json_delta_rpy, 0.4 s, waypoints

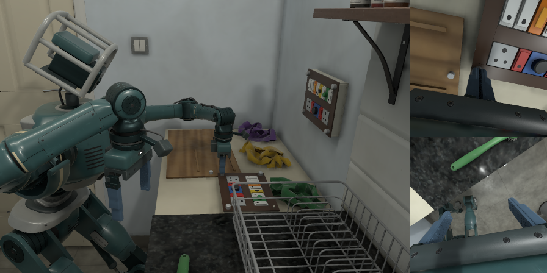R 380 -299 248, 0 0 -100, 0 -100 0, 110. L 444 263 57, 1 1 -100, 31 -95 0, 3. Base. Camera 684 -830 617, -25 90 -36, 96 28 2

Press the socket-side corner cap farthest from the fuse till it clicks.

{"right": {"position": {"x": 1.6, "y": 1.1, "z": 0.7}, "rotation": {"roll": -0.1, "pitch": 0.1, "yaw": 0.0}}, "left": {"position": {"x": 0.2, "y": 0.3, "z": 30.0}, "rotation": {"roll": -0.3, "pitch": 0.6, "yaw": 0.0}, "grip": 0.06}, "base": {"forward": 0.0, "left": 0.1, "turn_left": 0.0}}
